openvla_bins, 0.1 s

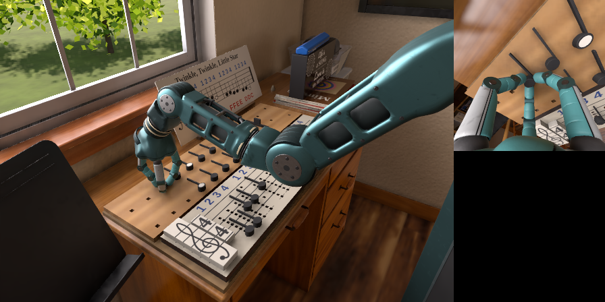R -160 80 796, 3 84 53, 95 14 -28, 15, tips 0 -15 151, 15 9 152, -13 8 152. Base. Camera 528, -3 -85 -53

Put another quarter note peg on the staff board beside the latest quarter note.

128 124 125 128 128 128 0 128 128 128 128 128 128 129 127 127 128 128 128
